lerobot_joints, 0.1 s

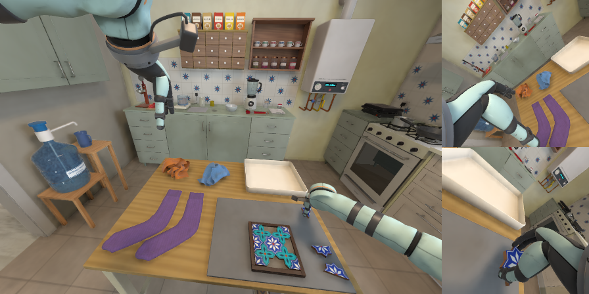R joints 33 68 -36 92 59 -80 95, 536 -453 65, 0 0 -100, 78 -63 0, 47, tips 13 11 105, 18 70 105, 3 70 105. L joints 141 55 -87 94 135 -104 101, 464 68 527, 0 0 -100, -100 0 0, 81, tips 13 10 103, 18 -89 104, 3 -90 105. Torso joints 267. Base. Camera 150 -5 622, 87 -13 -48, -13 -99 2
{"right_j1.pos": 33.4, "right_j2.pos": 67.9, "right_j3.pos": -36.0, "right_j4.pos": 92.1, "right_j5.pos": 58.8, "right_j6.pos": -80.0, "right_j7.pos": 95.4, "right_grip.pos": 58, "right_thumb_x.pos": 13.2, "right_thumb_y.pos": 10.6, "right_thumb_z.pos": 104.7, "right_index_x.pos": 17.8, "right_index_y.pos": 69.9, "right_index_z.pos": 105.4, "right_middle_x.pos": 3.4, "right_middle_y.pos": 69.7, "right_middle_z.pos": 105.1, "left_j1.pos": 140.8, "left_j2.pos": 55.2, "left_j3.pos": -87.3, "left_j4.pos": 93.5, "left_j5.pos": 135.0, "left_j6.pos": -104.3, "left_j7.pos": 100.6, "left_grip.pos": 100, "left_thumb_x.pos": 12.7, "left_thumb_y.pos": 10.3, "left_thumb_z.pos": 103.3, "left_index_x.pos": 17.8, "left_index_y.pos": -89.0, "left_index_z.pos": 104.3, "left_middle_x.pos": 3.4, "left_middle_y.pos": -89.5, "left_middle_z.pos": 105.2, "t1.pos": 267.5, "forward.pos": 0.0, "left.pos": 0.0, "turn_left.pos": 0.0}

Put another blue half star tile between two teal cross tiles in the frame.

{"right_j1.pos": 28.9, "right_j2.pos": 71.0, "right_j3.pos": -35.7, "right_j4.pos": 102.8, "right_j5.pos": 57.6, "right_j6.pos": -79.1, "right_j7.pos": 95.6, "right_grip.pos": 40, "right_thumb_x.pos": 14.1, "right_thumb_y.pos": 27.4, "right_thumb_z.pos": 102.5, "right_index_x.pos": 16.9, "right_index_y.pos": 58.7, "right_index_z.pos": 104.5, "right_middle_x.pos": 3.7, "right_middle_y.pos": 63.9, "right_middle_z.pos": 104.3, "left_j1.pos": 140.8, "left_j2.pos": 55.1, "left_j3.pos": -87.3, "left_j4.pos": 93.5, "left_j5.pos": 135.0, "left_j6.pos": -104.2, "left_j7.pos": 100.5, "left_grip.pos": 100, "left_thumb_x.pos": 12.7, "left_thumb_y.pos": 10.3, "left_thumb_z.pos": 103.3, "left_index_x.pos": 17.8, "left_index_y.pos": -89.0, "left_index_z.pos": 104.3, "left_middle_x.pos": 3.4, "left_middle_y.pos": -89.5, "left_middle_z.pos": 105.2, "t1.pos": 267.3, "forward.pos": -0.1, "left.pos": -0.2, "turn_left.pos": 0.0}
